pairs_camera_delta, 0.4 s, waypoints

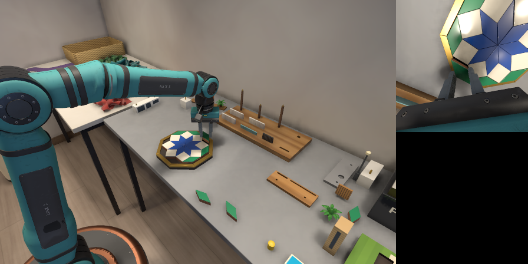R 33 8 966, 4 81 59, -100 0 8, 28. Base. Camera 637, -5 -80 -59

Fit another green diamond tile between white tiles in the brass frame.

position x=+1 y=+1 z=-2 rotation rx=+0.0 ry=-0.1 rz=+0.0 grip=-3 | base forward=+0 left=+0 turn_left=+0.0
